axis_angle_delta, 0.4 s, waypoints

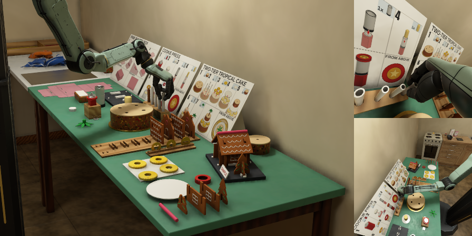R 619 288 114, 0 1 -100, 91 -42 0, 7, tips 19 41 149, 31 67 150, 8 68 150, -13 48 80. Base. Camera 53 -2196 855, 23 92 -32, 97 -25 0

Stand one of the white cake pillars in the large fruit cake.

position: 0.0 0.0 1.3; rotation: -0.94 0.34 0.09 0.5; gripper: 0.0; thumb: 0.1 1.2 -0.3; index: -0.1 -0.4 -0.2; middle: -0.1 -0.4 -0.2; ring: 0.0 0.0 -0.6
